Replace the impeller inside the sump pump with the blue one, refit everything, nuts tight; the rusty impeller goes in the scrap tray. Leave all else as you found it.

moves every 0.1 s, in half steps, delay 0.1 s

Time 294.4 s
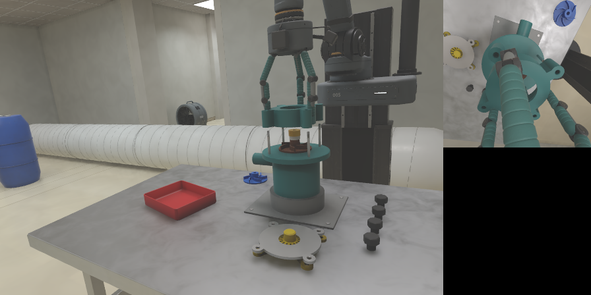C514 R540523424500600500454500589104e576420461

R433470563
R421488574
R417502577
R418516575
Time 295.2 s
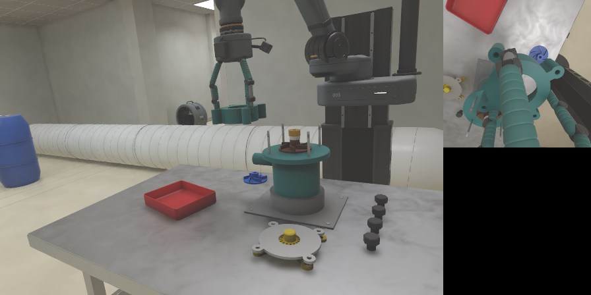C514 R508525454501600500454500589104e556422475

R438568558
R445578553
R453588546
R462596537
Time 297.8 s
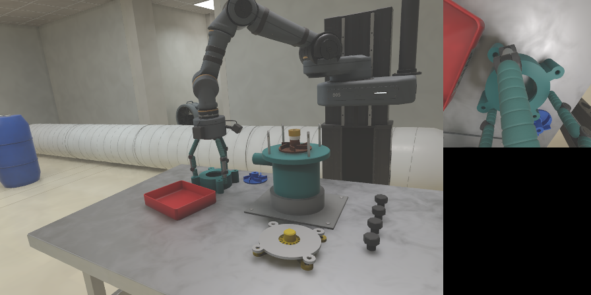C514 R487579473500600500454500589113e518455480

R502484501
R502474501
R501456498500506500500
R505426494500520500500
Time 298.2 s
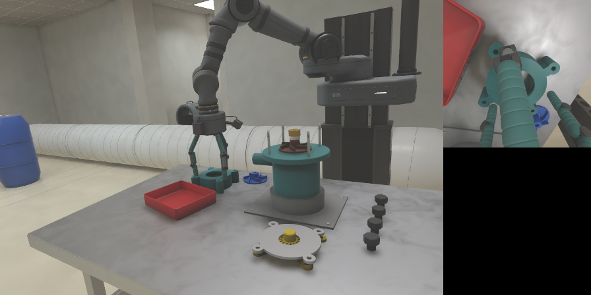C514 R488575474500600500454500589113e519452480

R513400487500538500500
R526390475500562500500
R539392461501580498500
R552400450501590498500
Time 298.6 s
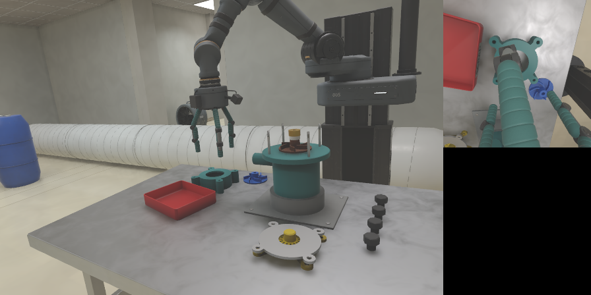C514 R492553470499600500489500599113e530439480

R563410440501592498500
R571422433501592498500
R577434426501592498500
R581446422501592498500
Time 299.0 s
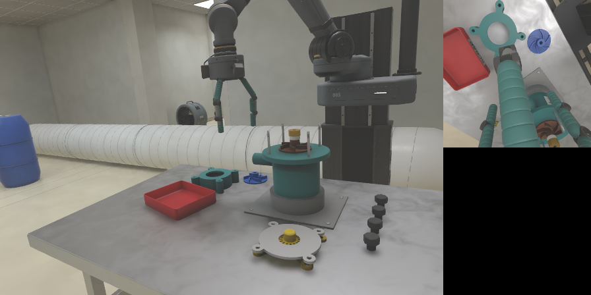C514 R506534456499600499555501583113e549427473

R585456419502590496500
R588468417501590498500
R587480416501590498500
R588492417501592498500
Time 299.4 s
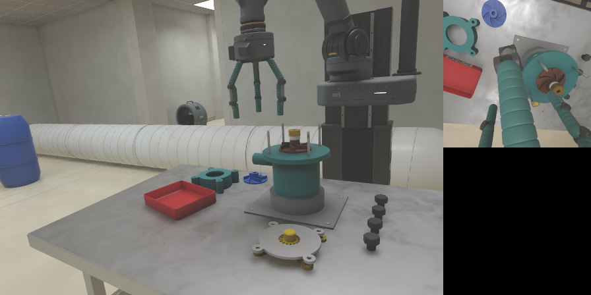C514 R525525439499600500596501529113e568422465

R578504425500590500500
R558518442500588500500
R537524465501576498500
R518522482500554500500
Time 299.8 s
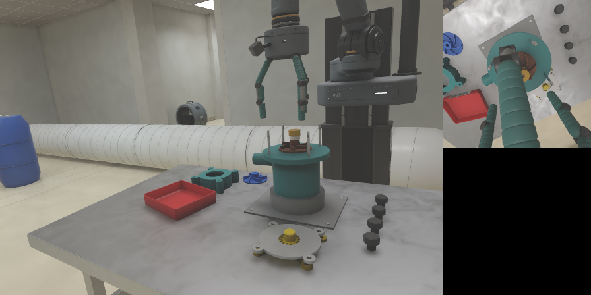C514 R540527424500600500593500463113e579423456

R505516494500532500500
R501508498
R500502500
hold
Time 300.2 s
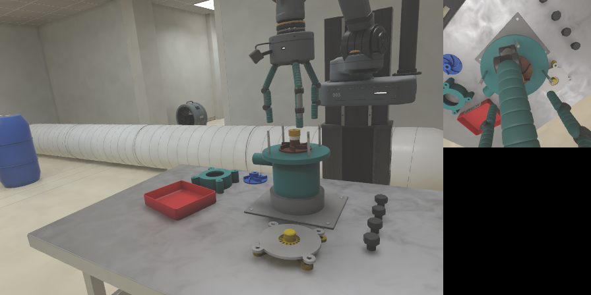C514 R541530423500600500583500445113e580424453

hold
R500504500500500500460
R500508500500500500460
R500510500500500500460
R500510500500500500460
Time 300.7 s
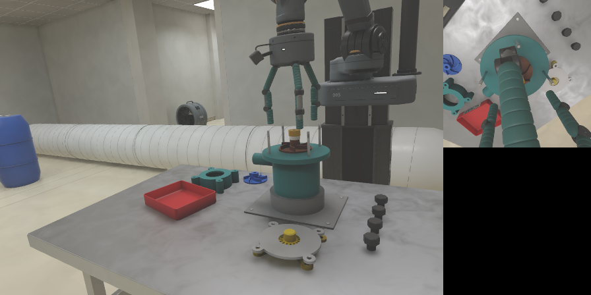C514 R541531423500600500584500445107e580425453

R500508500500500500460
R500508500500500500460
R500508500500500500463
R500508500
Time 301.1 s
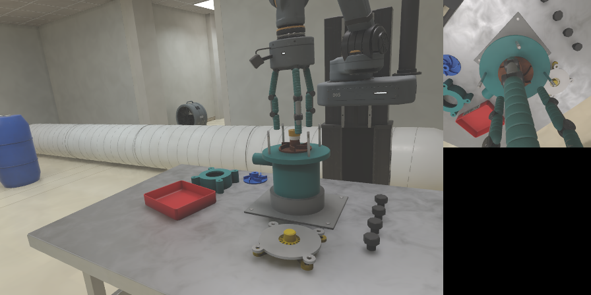C514 R541533423500600500584500445072e579425452

R500510500
R500510500
hold
hold
